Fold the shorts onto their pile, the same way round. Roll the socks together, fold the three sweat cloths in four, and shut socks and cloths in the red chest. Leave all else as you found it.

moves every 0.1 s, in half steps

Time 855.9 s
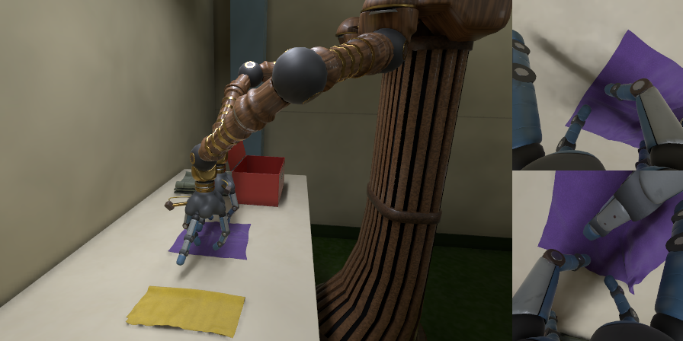C516 R464627528500600500406500534044t500468679i646500658m500532679r354500658e493494607 L461627477500600500407500536044t500532678i644500660m500468679r354500657e522498415

R502514501e506532502 L504514501
R504516501e506538502 L503514503
R503516503e505530498 L501514503
R502514501 L502512501
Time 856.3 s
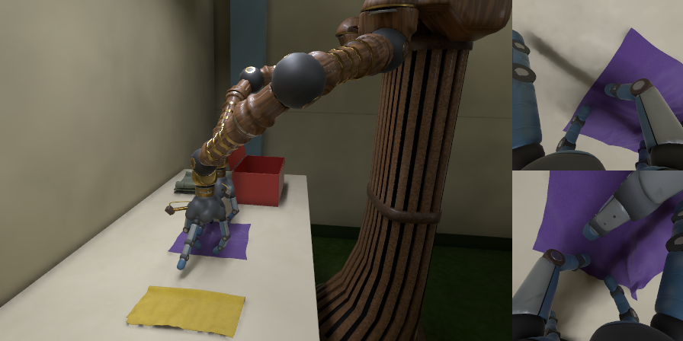C516 R464631528500600500406500534044t500468679i646500658m500532679r354500658e494499608 L461630477500600500407500536044t500532678i644500660m500468679r354500657e522500416

L502506501
R504502501
hold
Lt500501501
Rt500502501m500499501 Lt500499501i502500498m500502501
Rt500504501m500497501 Lt500496501m500504501
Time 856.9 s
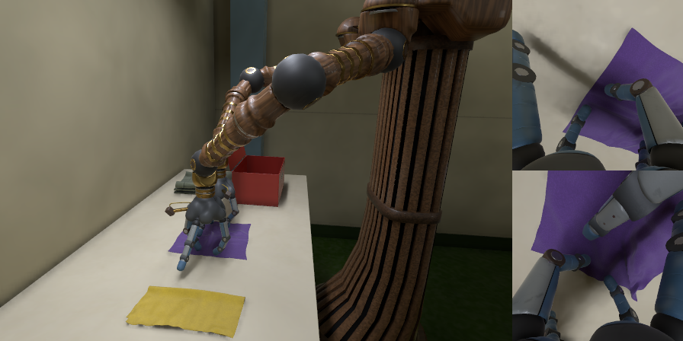C516 R464631528500600500406500534042t500469678i646500658m500531678r354500658e494500608 L461631477500600500407500536043t500531679i644500660m500469679r354500657e522501416

Rm500496501 Lt500496500
Rt500505500m500496500 Lt500495500m500505500
Rt500506500m500495500 Lt500495500m500506500
Rt500506500m500495500 Lt500495500m500505500
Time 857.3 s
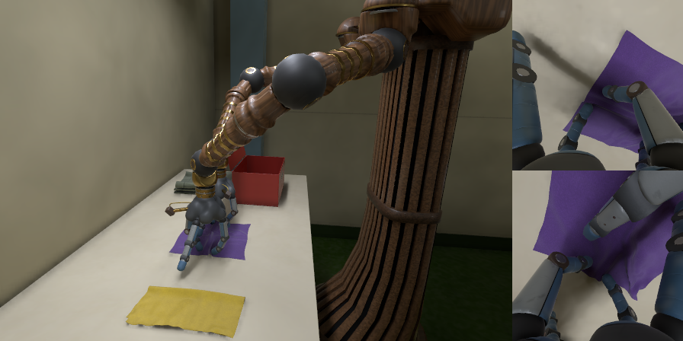C516 R464631528500600500406500534031t500475679i646500658m500526678r354500658e494500608 L461631477500600500407500536031t500525679i643500660m500475679r354500657e521501416

Rt500505500 Lt500495500m500505500
Rt500505500m500496501 Lt500495500m500505500
Rt500505500m500496501 Lt500496500m500505500
Rt500505500m500496501 Lt500496500m500505500
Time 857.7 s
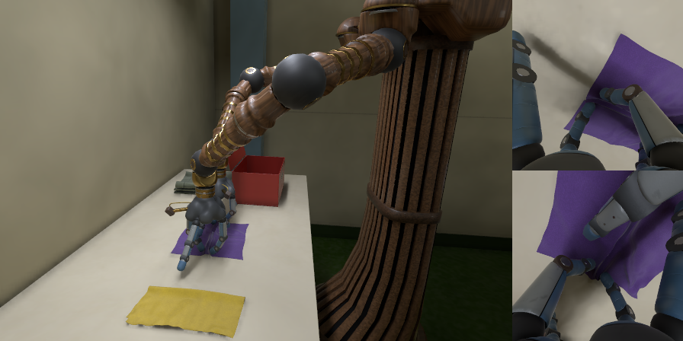C516 R464631528500600500406500534018t500482679i646500658m500520679r354500658e494500608 L461631477500600500407500536018t500519679i643500660m500481679r354500657e521501416

Rt500505500m500496500 Lt500496500m500505500
Rt500505500m500496500 Lt500496500m500505500
Rt500505500m500496500 Lt500496500m500504500
Rt500505500m500496501 Lt500496500m500504500
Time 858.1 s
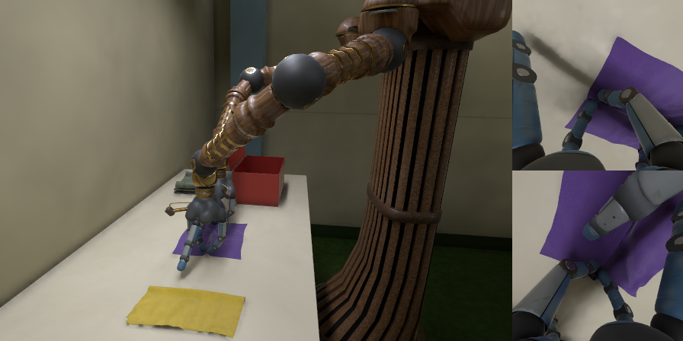C516 R464631528500600500406500534006t500488679i646500658m500514678r354500658e494500608 L461631477500600500407500536007t500514678i643500660m500487679r354500657e521501416

Rt500505500m500496501 Lt500496500m500504500
Rt500505500m500496501 Lt500496500m500504500
Rt500505500m500496500 Lt500496500m500504500
Rm500498499 Lt500495500m500505501
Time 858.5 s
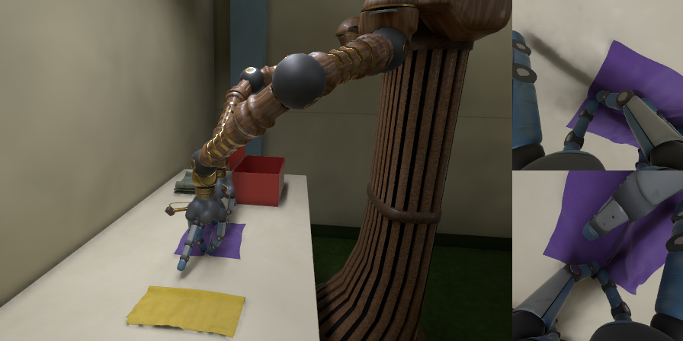C516 R464630528500600500406500534000t500491680i646500658m500511680r354500658e494500608 L461631477500600500407500536001t500510679i643500660m500490679r354500657e521501416

Rt500511494i497500503m500486492r503500503 Lm500505502
Rt500519488i493500506m500474483r508500506 Lt500490494i502500498m500513492r503500502
Rt500524483i493500506m500466476 Lt500480488i498500502m500525482r507500506
Ri492500506r508500506 Lt500473483i494500505m500534474r508500506
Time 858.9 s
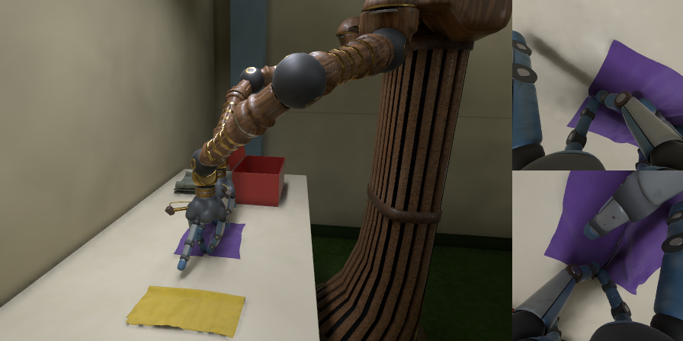C516 R464631528500600500406500534000t500492680i641500662m500511680r361500663e494500608 L461630477500600500407500536000t500510680i642500661m500492680r357500660e521501416

Ri492500506r508500506 Li492500506r508500506
Ri492500506r508500505 Li492500506r508500506
Ri492500505r508500505 Li493500505r508500505
Ri492500505r508500505 Li492500505r508500505
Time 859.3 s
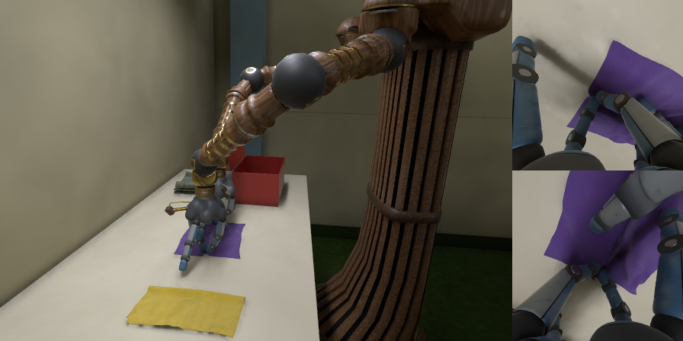C516 R464631528500600500406500534000t500492680i632500669m500511679r370500669e494500608 L461630477500600500407500536000t500509680i633500668m500492680r366500667e521501416

Ri492500505r508500505 Lr508500505
Ri492500505r508500505 Li494500503r508500504
Ri493500504r509500504 Li494500503r507500504
Ri496500502r507500503 Li494500503r507500504
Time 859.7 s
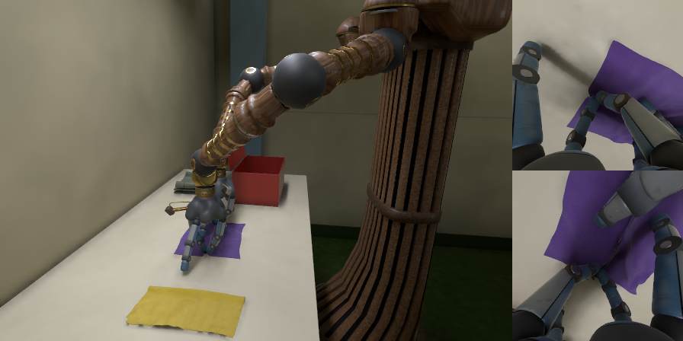C516 R464631528500600500406500534000t500492680i622500675m500511679r379500675e494500608 L461630477500600500407500536000t500509680i625500673m500492680r376500672e521501416

Rr505500502 Li493500503
Ri498500501 Li494500503r505500503
Ri498500501 Li495500502r505500503
Rr501500501 Li496500502
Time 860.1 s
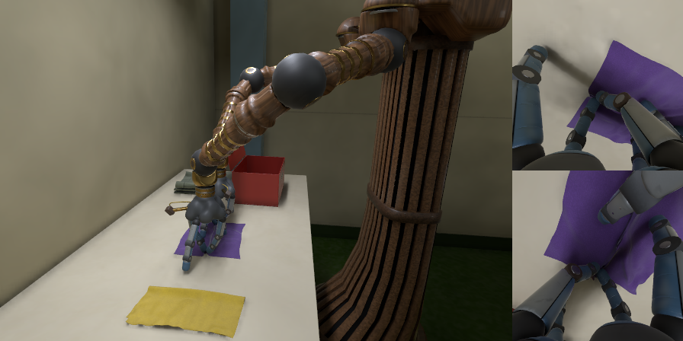C516 R464631528500600500406500534000t500492680i620500676m500511679r384500676e494500608 L461630477500600500407500536000t500509681i618500676m500492680r382500676e521501416

hold
Ri499500500
hold
Ri499500500
Ri497500501
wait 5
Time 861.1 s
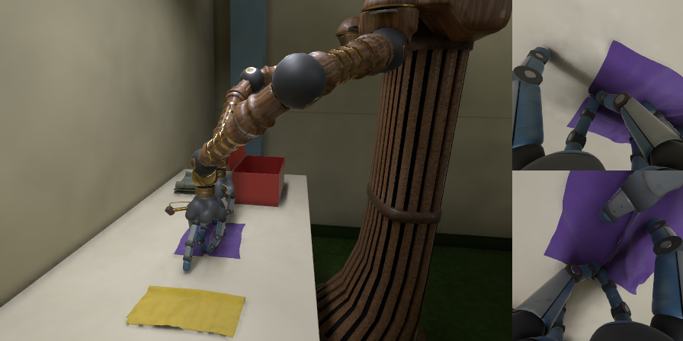C516 R464631528500600500406500534000t500492680i615500677m500511679r384500677e494500608 L461630477500600500407500536000t500509681i615500677m500492680r384500677e521501416

R503494503 L504492501
R503484503 L504482501
R501474503 L501474503
R503470503 L501470503t500479485m500531477
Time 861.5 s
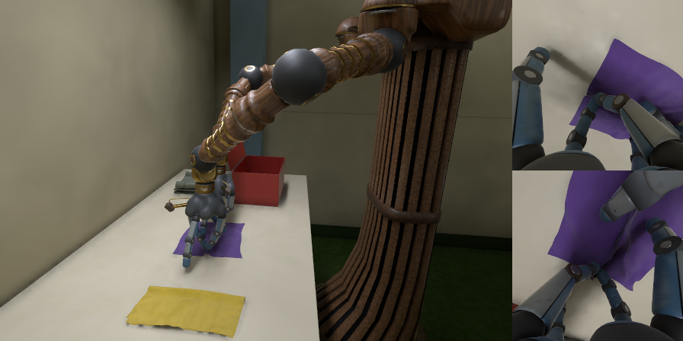C516 R464627528500600500406500534000t500492680i615500677m500510679r384500677e494498609 L461626477500600500407500536000t500506679i615500677m500494679r384500677e522498415

R504472501 L504472501
R504472501 L504474501
R502472501e498484499 L502474501t500487492i502500499m500519487r499500499
R502476501e498488495 L502474501t500486491i506500497m500520486r495500497
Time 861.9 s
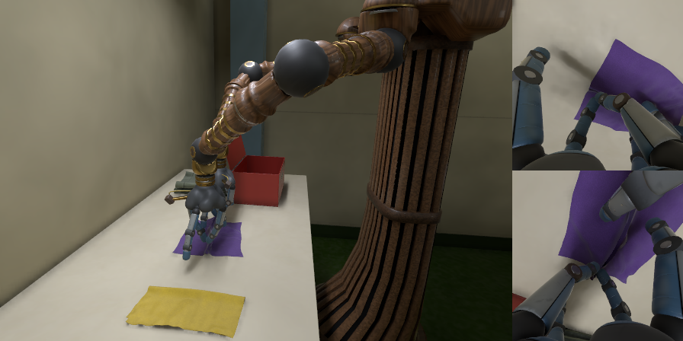C516 R464621528500600500406500534000t500492680i615500677m500510679r384500677e493493611 L461621477500600500407500536000t500507679i616500677m500493680r384500677e522494414

R502486501e499496496 L502484501i508500496r493500497
L501494503t500489494i496500502m500516490r504500502
Lt500493496i491500504m500511493r509500504
Lt500498498i491500504m500504497r508500504
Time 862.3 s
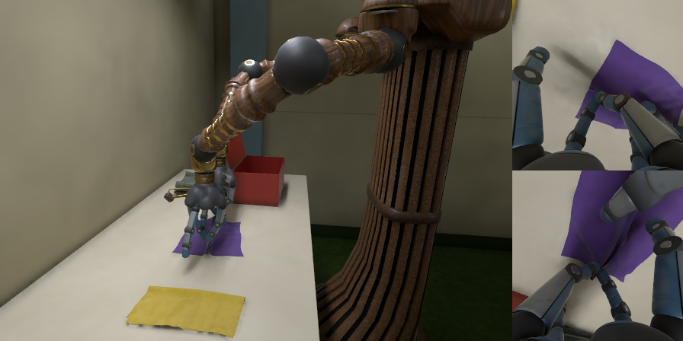C516 R464620528500600500406500534000t500492680i615500677m500510679r384500677e493492611 L461620477500600500407500536000t500507679i614500678m500493680r386500678e522493414

Lt500499498i507500497m500502498r493500497
Li517500492m500503497r484500492
Lt500497498i517500491m500505497r484500491
L504502501t500500499i511500493m500502498r488500493
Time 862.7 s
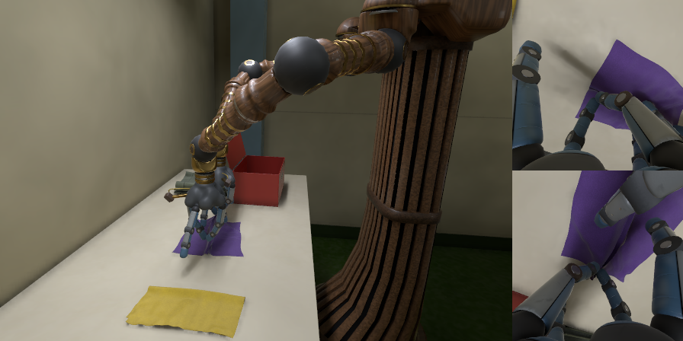C516 R464620528500600500406500534000t500492680i615500677m500510679r384500677e493492611 L461620477500600500407500536000t500508679i628500671m500492679r372500671e522493414

R501504503 L504506501t500510500i511500492m500491500r488500492
R501508503 L503510503t500517500i515500489m500478502r486500490
R504508501 L505512504t500520501i513500490m500477501r486500489
R504506501 L505512504t500515500i510500492
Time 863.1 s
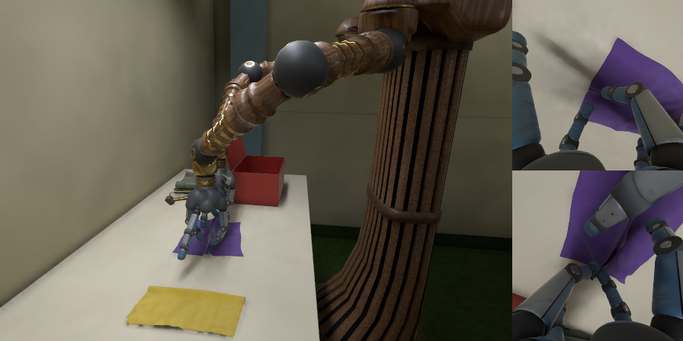C516 R464622528500600500406500534000t500492680i615500677m500510679r384500677e493493611 L461623478500600500407500536033t500526679i642500660m500474679r357500660e522495414

R504508501 L503510503t500508500
R502508501 L503510503m500498500
R502508501 L504512501
R503510503 L502514501
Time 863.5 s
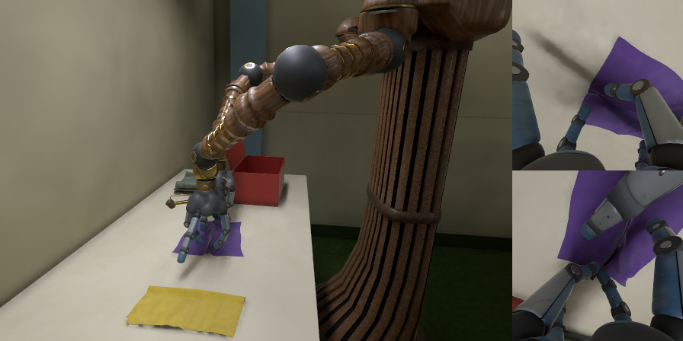C516 R464624528500600500406500534000t500492680i615500677m500510679r384500677e493495610 L462625478500600500407500536042t500531679i646500658m500469679r354500658e522497415

R503510503 L501514503t500499500
R501510503 L503514503
R502508501 L504514501
R504508501 L502514501
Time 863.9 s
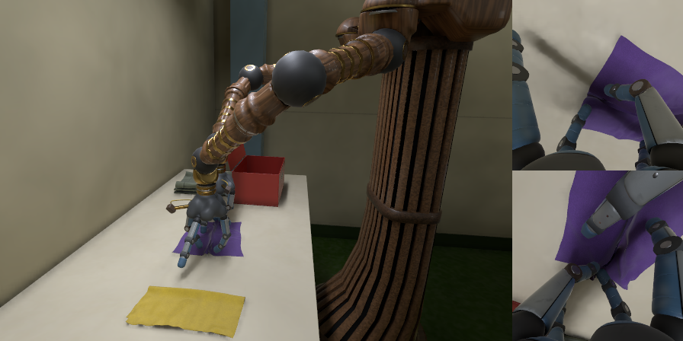C516 R464627528500600500406500534000t500492680i615500677m500510679r384500677e494497610 L462629478500600500407500536041t500530679i646500658m500469679r354500658e522499415

R504510501 L501512503
R502508501 L501510503
hold
Lm499500500
hold
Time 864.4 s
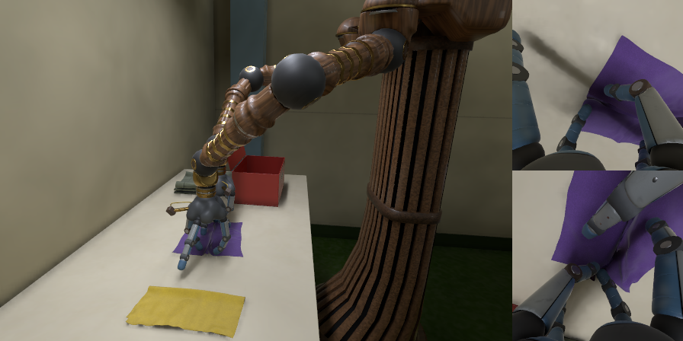C516 R464628528500600500406500534000t500492680i615500677m500510679r384500677e494498609 L461631478500600500407500536039t500529678i646500658m500471678r354500658e521501416

hold
Lt500500501
Lt500498501m500502501
R503498503 Lt500496501m500504501
Lt500495500
L504502501t500495500m500505500
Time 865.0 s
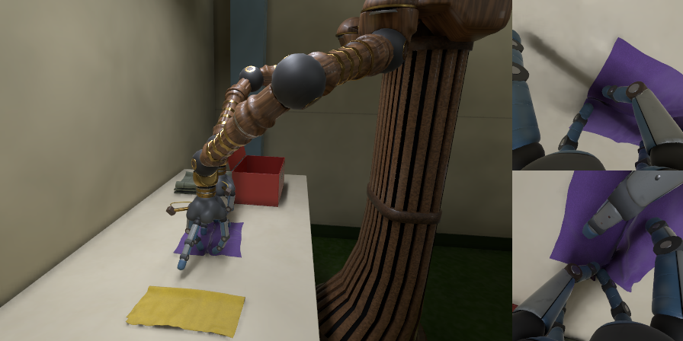C516 R464628528500600500406500534000t500492680i615500677m500510679r384500677e494498609 L461631478500600500407500536030t500525679i646500658m500475679r354500658e521501416

Lt500495500m500505500
Lt500495500m500505500
Lt500496500m500504500
Lt500496500m500504500
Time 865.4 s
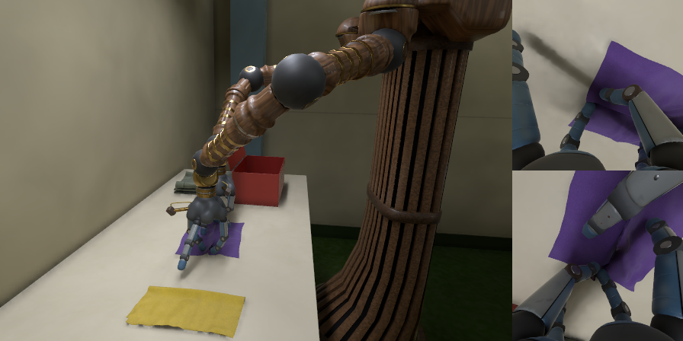C516 R464628528500600500406500534000t500492680i615500677m500510679r384500677e494498609 L461631478500600500407500536018t500518678i646500658m500481678r354500658e521501416

Lt500496500m500504500
Lt500496501m500504501
Lt500496501m500504501
Lt500496501m500504501
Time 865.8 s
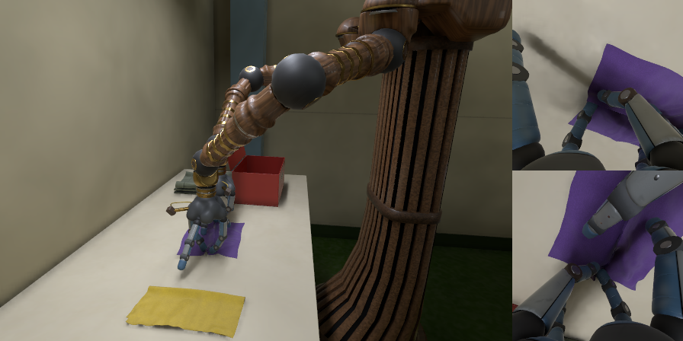C516 R464628528500600500406500534000t500492680i615500677m500510679r384500677e494498609 L461631478500600500407500536007t500513679i646500658m500486679r354500658e521501416

Lt500495500m500505500
Lt500495500m500505500
Lt500495500m500505500
Lt500499499m500502499
